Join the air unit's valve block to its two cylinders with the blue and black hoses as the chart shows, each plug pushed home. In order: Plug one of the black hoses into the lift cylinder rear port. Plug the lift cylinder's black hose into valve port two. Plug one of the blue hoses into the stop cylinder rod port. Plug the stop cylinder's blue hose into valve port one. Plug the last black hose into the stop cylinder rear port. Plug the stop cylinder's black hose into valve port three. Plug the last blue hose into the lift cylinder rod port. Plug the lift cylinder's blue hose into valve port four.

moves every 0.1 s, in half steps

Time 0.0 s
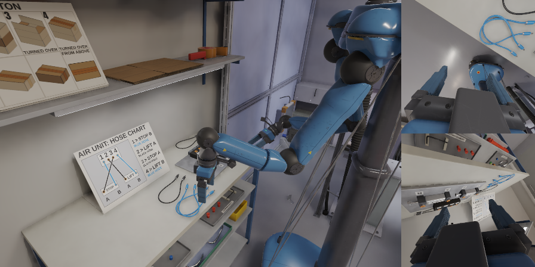C527 R568667546420558483504477403094e685618521 L502651430500600500531500595094e578617434

R500500500500500500484
R500486502 L497490495501500506500
R500462506502500500469 L489474488502500516500
R501444514518492500500 L481452474501500529500
R501438522541482500465 L475430459502500541500
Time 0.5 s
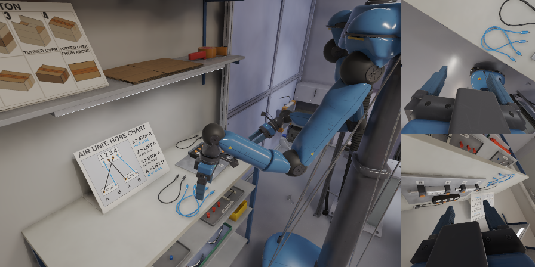C527 R568658548421560485508487401061e685618521 L499643426484599501531504595094e580618433

R500438531555476499500 L477416448501500545500
R499442535559472498478 L482414445501500545500
R497448538561470497500 L489414441498500542500
R496454540561468497500 L499416438497498536500
R498458542559466496500 L511418437498498532500
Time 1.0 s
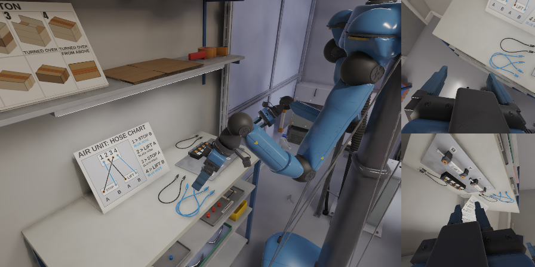C527 R568643558425566500536540416032e682619522 L496619410448585501527516595094e586620427

R499460544558466494500 L519422435497498528500
R497462544558466492500 L525424434496500526500
R497464546557466490500 L526424432497500528500
R500466548557464490500 L524434430497498530500
R498468548557462488500 L518448432499500529500
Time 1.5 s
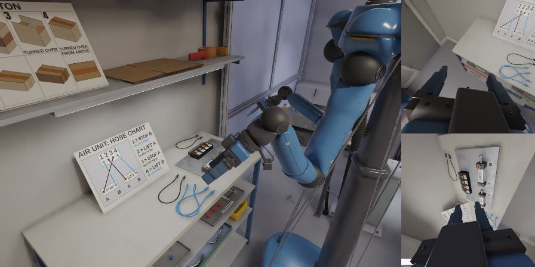C527 R567633571429569513562570465032e673623525 L503599391427568498521525595094e589620420

R498470548557462488500 L515470443501500522500
R498472548554462486500 L510490458501500512500
R498474548554462486500 L506502476
R496474549554462486500 L502502491500500502500
R496474550554460484500
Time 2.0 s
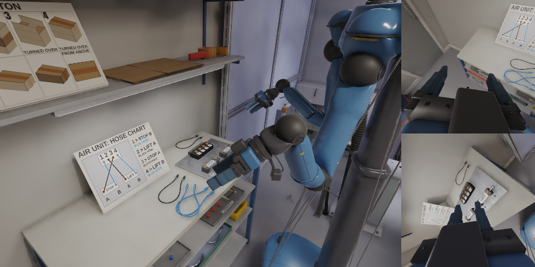C527 R567626584431569523573563527032e664625529 L504597383421561499519526595094e593620416

R496476550553460483500 L500500502
R498478548553462483500
R498478548554462484500
R498478548553460483500
R497478546555462482500
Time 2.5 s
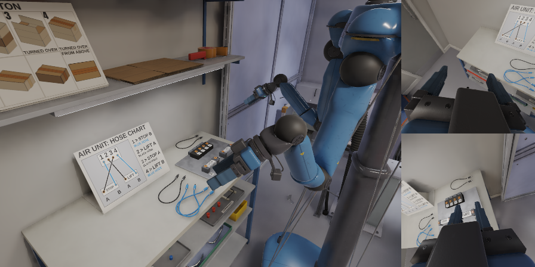C527 R566619598432566532560524577032e655626535 L504597383421561499519526595094e593621416

R497478546555462482500
R497480546555464482500
R497480546555466482500
R497478544555466482500
R498478540553468483500
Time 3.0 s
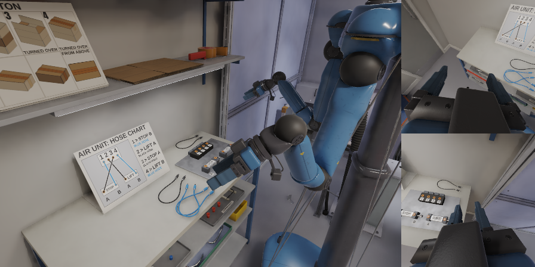C527 R565614611430559542530470591032e651626539 L504597383421562499519526595094e593621416

R498482533549472483500
R499484527538480488500
R499486521523490494500
R500490515512496497500
hold
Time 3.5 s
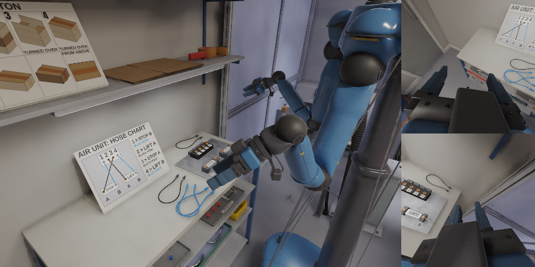C527 R564610617429553547515446583032e649626541 L504597383421562499519526595094e593621416

hold
hold
B502502499
B506508495
B511517490
B516525485
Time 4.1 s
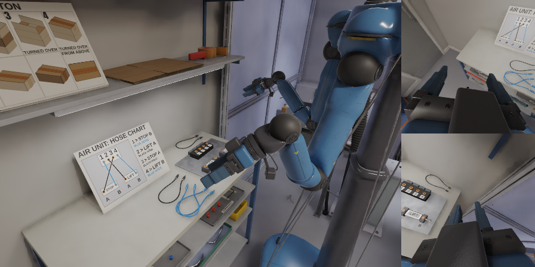C527 R564610616430553548517447583032e646626538 L499596384421561501521526594094e588621415

B522532481
B527539477
B531545474
B534549471
B536551469
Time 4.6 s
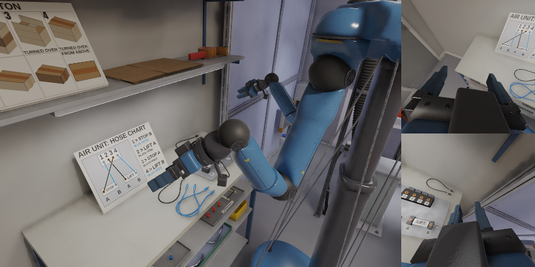C527 R553610606435553555525447581032e630626523 L465597381422561509530526592094e561621405

B538553467
B539554467
B538554467
B537553468
B535551470
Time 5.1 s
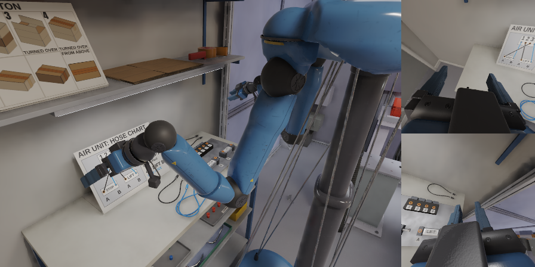C527 R539610597443553563535446577032e605626505 L424597385423562518541525587094e522621397

B532546473
B528541475
B524535478
B519528483
B514520488
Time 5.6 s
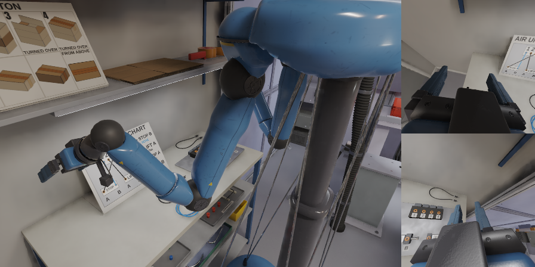C527 R529610592448553567541446574032e587626494 L397598390425562525549525584094e494621394

B508513493
hold
hold
hold
hold
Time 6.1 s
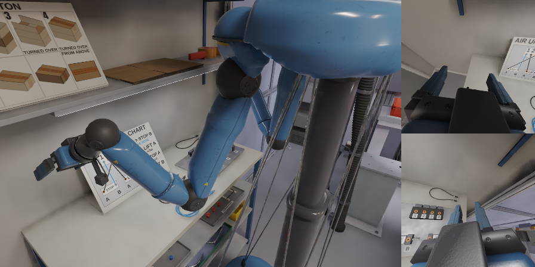C527 R529610592448553567542447574032e584626492 L396597391425561525549526583094e490621393

hold
hold
hold
hold
hold
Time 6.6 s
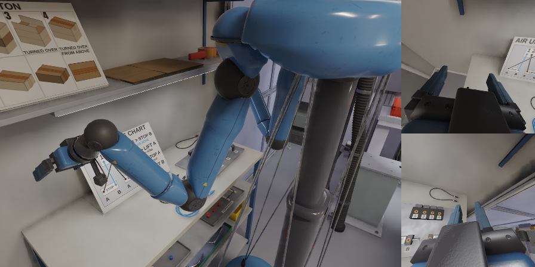C527 R528610592449553567541446574032e584626492 L395597391425562525549525583094e490621393

hold
hold
R500506500 L500506500
R498514500e500514500 L498516500e500514500
R498522499e499526502 L498524499e498526499
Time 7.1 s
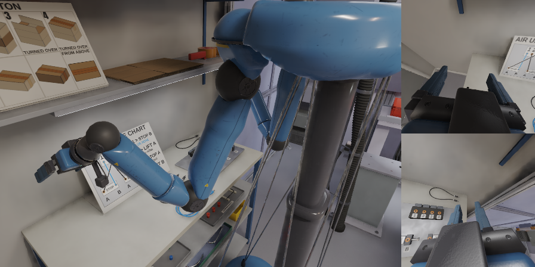C527 R529613592449553567541447574032e584627492 L396600391425562525549525583094e490622393

R500530500e499536502 L500530500e496534499
R500538500e500538500 L500536500e500538500
R502546500e501540496 L502544500e504542501
R502550500e502540493 L502550500e509544502
R500546500e501540498 L500546500e504542501
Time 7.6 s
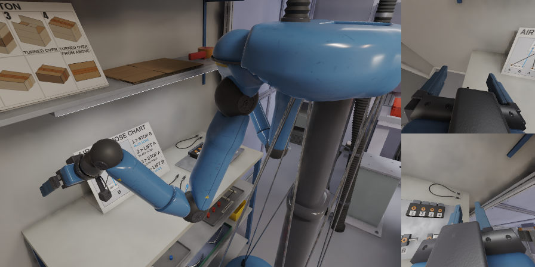C527 R529625592449553567541447574032e584638491 L396612391425562525549525583094e491633394

R500542500e500540500 L500542500e500540500
R500540500e500540500 L500540500e500540500
R500538500e499540502 L500538500e498540500
R500536500e499540502 L500538500e498540500
R500540500e500540500 L500540500e500540500
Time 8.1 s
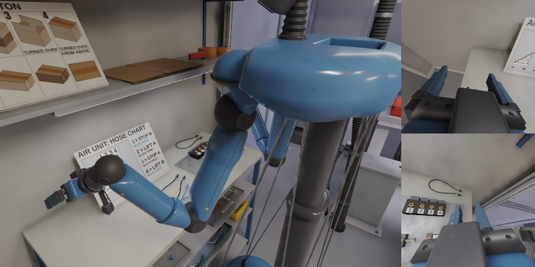C527 R529636592449553567541447574032e584649491 L396623391425562525549526583094e491644394

R500540500e500540500 L500538500e500540500
R500538500e500540502 L500536500e498540499
R500538500e500540500 L500540500e500540500
R500538500e500540500 L500540500e500540500
R502540500e500540500 L500540500e500540500
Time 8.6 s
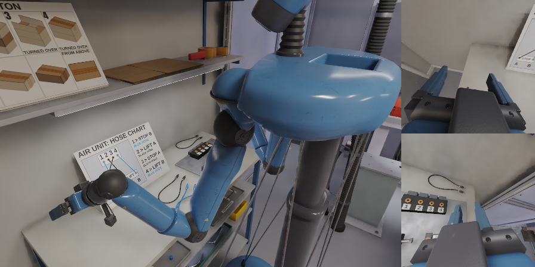C527 R529647592449553567541447574032e584660491 L395634391425562525549526583094e491655394

R502538500e500540500 L500538500e498540500
R500540500e500540500 L502540500e500540500
R500540500e500540500 L502540500e500540500
R500540500e500540500 L500540500e500540500
R500538500e500540500 L500538500e498540500
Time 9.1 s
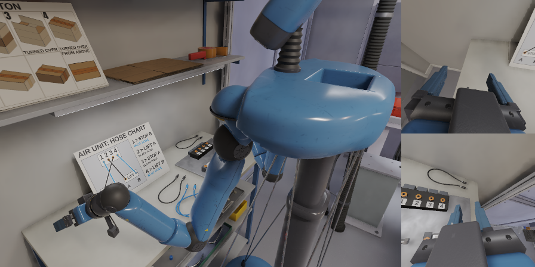C527 R529658592449553567541447574032e584671491 L396645391425562525549526583094e491666394

R500538500e499540502 L500536500e498540499
R500540500e500540500 L500540500e500540500
R500540500e500540500 L500540500e500540500
R500540500e500540500 L500540500e500540500
R500538500e500540500 L500538500e500540500
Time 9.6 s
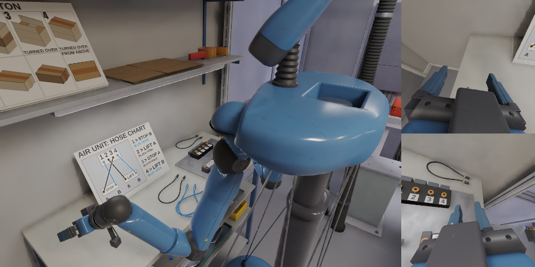C527 R529669592449553567541447574032e584682491 L395656391425562525549526583094e491677394

R500534500e499540502 L500534500e498538499
R502526500e496540507 L500526500e491536496
R502518500e498528507 L500518500e491526498
R500510500e499512502 Le498512499
hold
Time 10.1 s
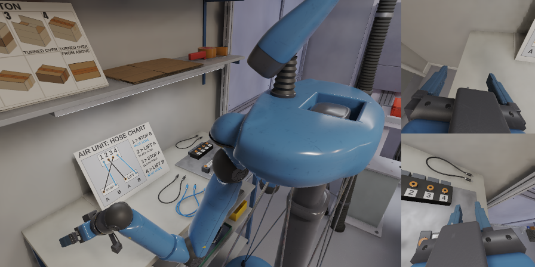C527 R529675592449553567541447574032e584691492 L395661391425561525549526583094e490685393

hold
hold
hold
R495502505500498490500
R489506513498496476500
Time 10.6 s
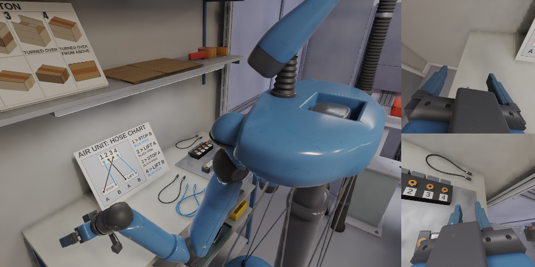C527 R528675592451556567538444574032e583690494 L396661391425561525549526583094e490685393

R477508524498492459500
R467510533499488447500
R456510538500482442500
R449510544500476442500
R442508550500472442500
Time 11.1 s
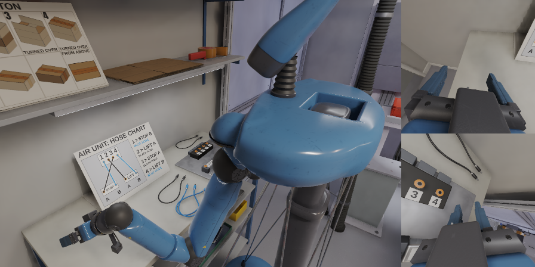C527 R517678603474576560493436577032e569685514 L395662391425562525549526583094e490685393

R438506550500470444500
R438506550499470445500
R442508550498470443500
R450508546496474443500
R457508542496480441500
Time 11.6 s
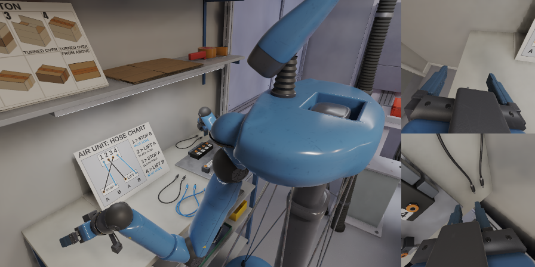C527 R502680617504584554443457570032e548671531 L395662391425562525549526583094e490685393

R464508536493484440500
R470508530491486440500
R479508524491490447500
R486510518491494455500
R491514513495498470500
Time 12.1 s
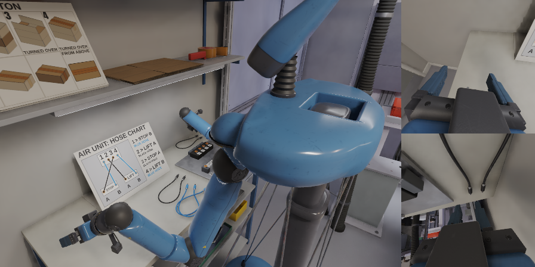C527 R495683624540577549424498565032e530651541 L395662391425562525549526583094e490685393

R494516508499498488500
R497512505
hold
hold
hold
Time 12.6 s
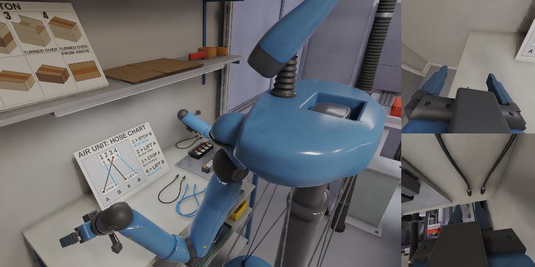C527 R494685625542576549424500565032e528647542 L395662391425562525549526583094e490685393

R508522515500504500493
R516544529500508500500
R516548529500506500500
R510540524500504500504
R505532513
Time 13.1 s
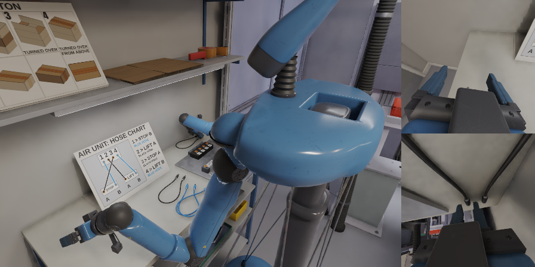C527 R498695631545576547427500569025e527639547 L395661391425562525549526583094e490685393

R501524504
R500514498
hold
R500502500
R500502500498500500475
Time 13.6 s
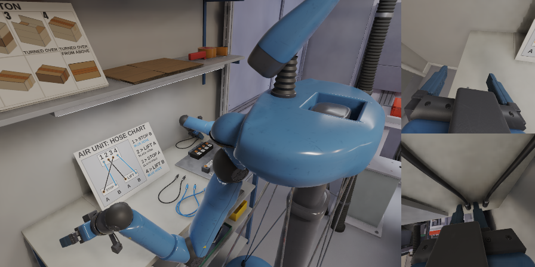C527 R498697631545576547427500569025e527637548 L396662391425562525549526583094e490685393

hold
hold
R500502500500500500500
hold
hold
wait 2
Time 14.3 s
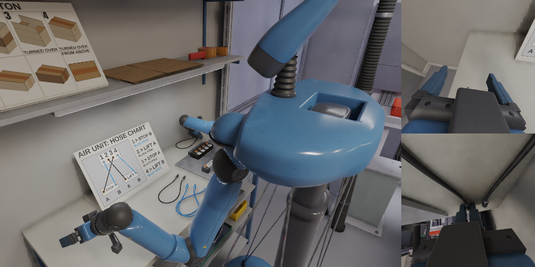C527 R497697631544576547427500569011e526636548 L395662391425562525549526583094e490685393

R502496500500500502500
R503488497500500508500
R500480494500502518500
R497476488502502526500
R496468484503504536500
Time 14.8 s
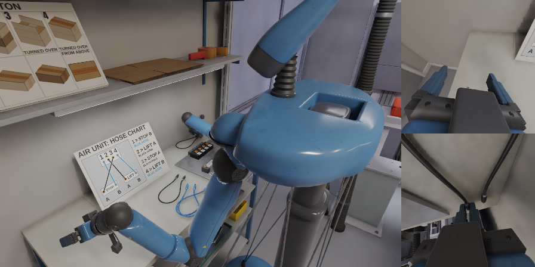C527 R497694630534581547428490569011e532649544 L395662391425562525549526583094e490685393

R492462477501506545500
R491454471502508551500
R493448465502510557500
R499444457499516562500
R514446449495522561500
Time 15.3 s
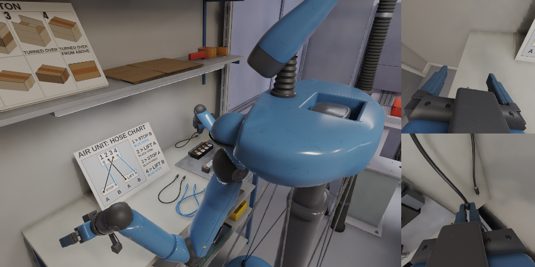C527 R495681621495588548449457574011e544665537 L395662391425562525549526583094e490685393

R529450443492528560500
R548460436489534554500
R567470430485538549500
R577484427482536542500
R580496426477532539500
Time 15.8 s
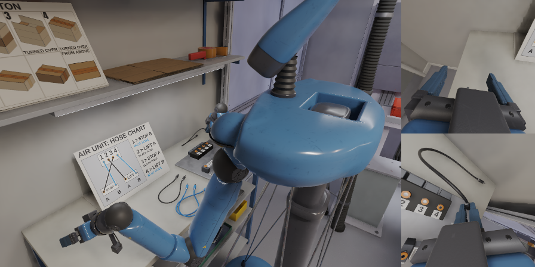C527 R510671602467583546498451587011e560678527 L395662391425562525549526583094e490685393

R579504422473528540500
R577510419472524544500
R567514413469518549500
R556518410467512549500
R538522414469508547500
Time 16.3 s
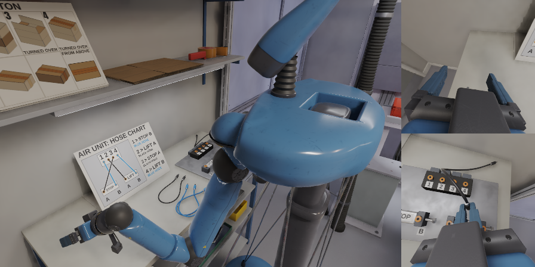C527 R529674579441574533531483593011e580689507 L396662391425562525549526583094e490685393

R522524424475504541500
R509524444485502524500
R500522467
R497512486
hold
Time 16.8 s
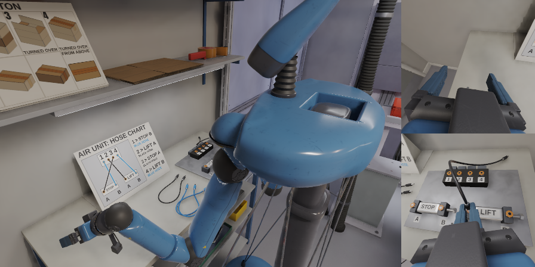C527 R532679565428564527535500594011e585691488 L395662391425562525549526583094e490685393

hold
hold
R500500500
hold
hold
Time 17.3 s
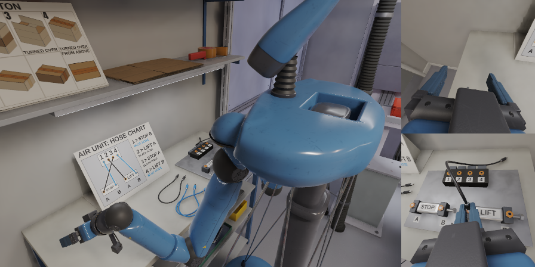C527 R531679566428565526535500594011e585691488 L395662391425562525549526583094e490685393

hold
hold
hold
hold
hold
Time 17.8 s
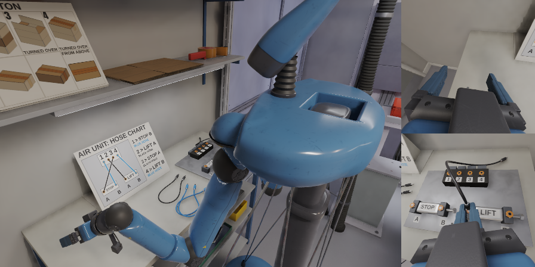C527 R531679566428565526535500594011e585691488 L395662391425562525549526583094e490685393

R500502500
R500506500
R502510500
R502510500
R500510500
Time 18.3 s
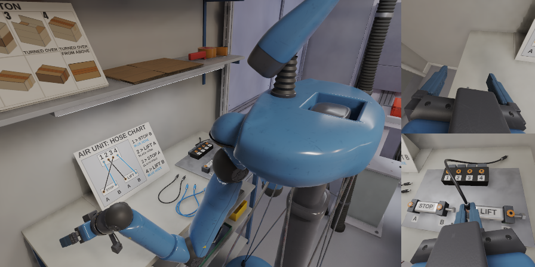C527 R532681566428565527535500594011e586691487 L395662391425562525549526583094e490685393

R500510500
R500512498
R500512500
R500512500
R500514500
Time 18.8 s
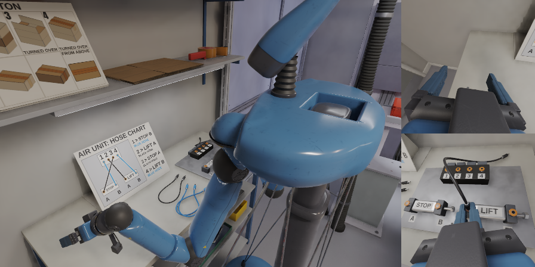C527 R532684565428564527535500594011e586690485 L396662391425561525549526583094e490685393

R500516500
R500518500
R500520500
R500522500
R500520500
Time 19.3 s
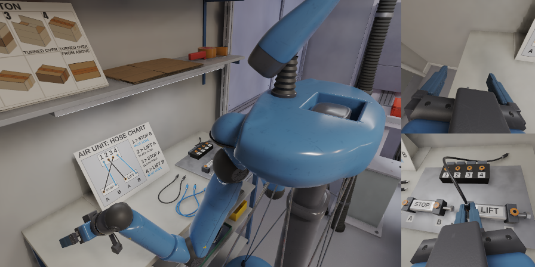C527 R532685565427563528535499594011e586690483 L396662391425561525549525583094e490685393

R500516500
R500512500
R500506500
R500502500
R500498500
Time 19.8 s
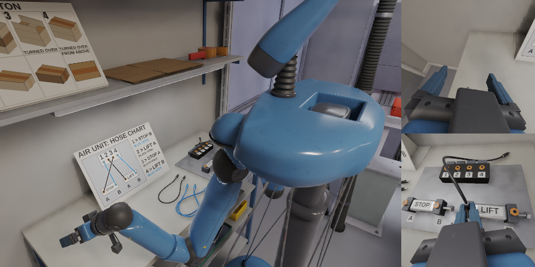C527 R532685565428564527535500594011e586690483 L395662391425562525549526583094e490685393

R500496500
hold
hold
hold
R500498500
R500502500500500500514
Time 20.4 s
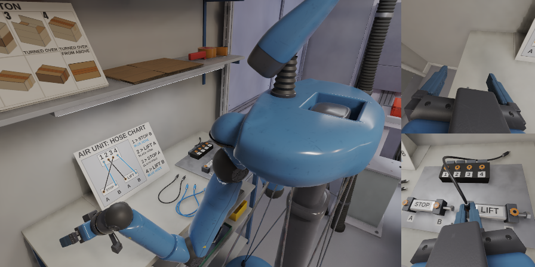C527 R532685566429565526535500594011e586690484 L395661391425562525549526583094e490685393

hold
hold
hold
hold
hold
R502500500
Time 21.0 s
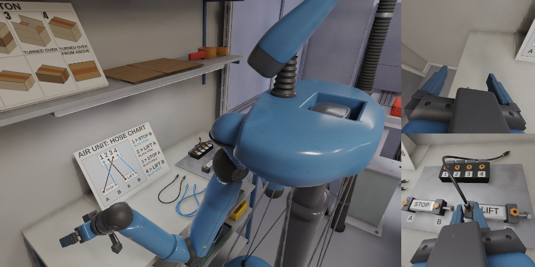C527 R531686566429565526535500594025e586690484 L395662391425562525549526583094e490685393

R508496498
R515492494500500500504
R527486493
R539480492503500503507
R547470499504500509500
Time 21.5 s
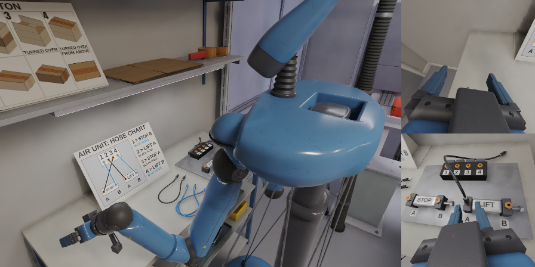C527 R537683564428564527535500594032e586690483 L395662391425562525549526583094e490685393

R551462508506500517500
R548460525508500523500
R538462536508500523500
R523472535506500515500
R511482528502500508500
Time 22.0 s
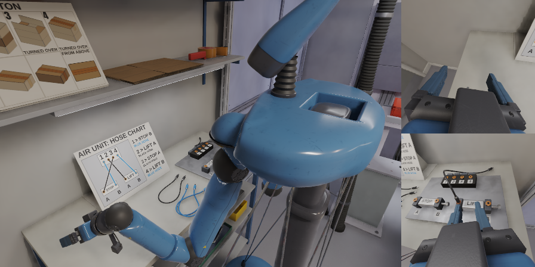C527 R549673570418549530535500594032e585691488 L396662391425562525549526583094e490685393

R504490516501500504500
hold
hold
R500500500
hold
R500498500 L500498500
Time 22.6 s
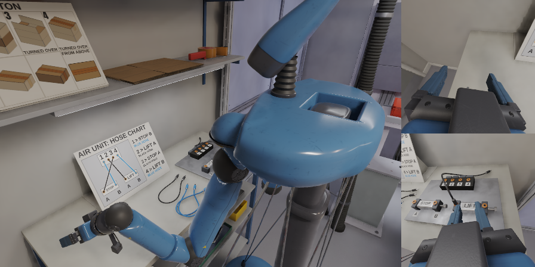C527 R549672572417547531535500594032e586691491 L395662391425562525549526583094e490685393

R500488500e500490502 L500490500e500490500
R500476500e500476500 L500476500e502476500
R500466500e500464498 L502464500e502464501
R502458500e500460502 L502456500e498458500
R502448500e502460508 L500448500e491456498
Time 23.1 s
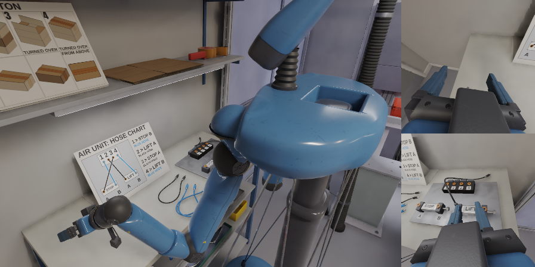C527 R549664572417547531535500594032e586684491 L396654391425562525549526583094e489678393

R500452500e501460506 L500452500e493458498
R498460500e500460502 L500460500e500460500
R500462500e500460500 L500462500e500460500
R500458500e500460500 L500458500e500460500
R500458500e500460500 L500458500e500458500
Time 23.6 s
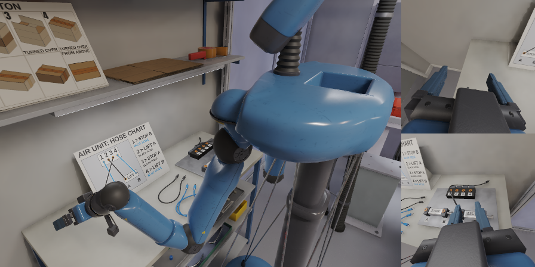C527 R549652572417547531535500594032e586673492 L396642391425562525549526583094e488666393

R500458500e500460500 L500458500e500458500
R500462500e500460498 L500462500e502460501
R500462500e500460498 L500462500e502460501
R500458500e500460500 L500458500e500460500
R502460500e500460500 L500460500e500460500
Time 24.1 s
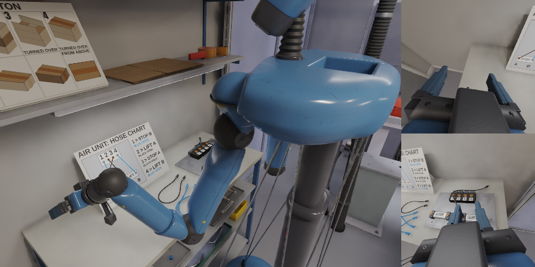C527 R549641572417547531535500594032e586661492 L396631391425562525549526583094e488655393

R502462500e500460500 L500460500e500460500
R500460500e500460500 L500460500e500460500
R500460500e500460500 L500460500e502460500
R500464500e499460496 L500464500e504462501
R500472500e498460490 L500472500e511464503
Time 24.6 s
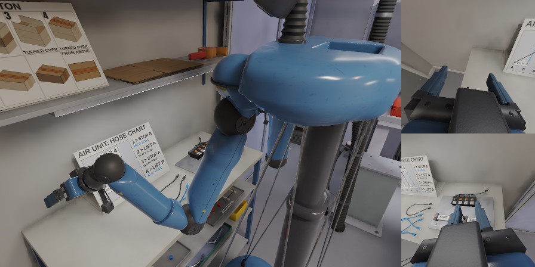C527 R549630572417547531535500594032e586650492 L395620391425562525549526583094e489644393

R500484500e498474492 L500484500e509476502
hold
hold
hold
hold
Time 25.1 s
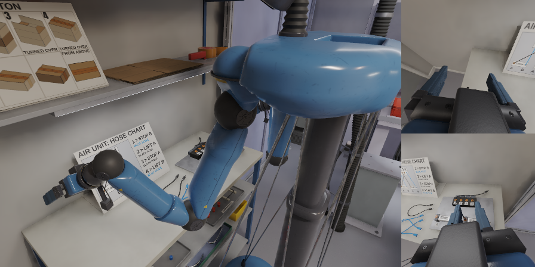C527 R549628572417547531535500594032e586647491 L395618391425562525549526583094e490641393

L502498500
R498500500503500497500
R491506506510498489500
R485512514517496477500
R479518524528494462500
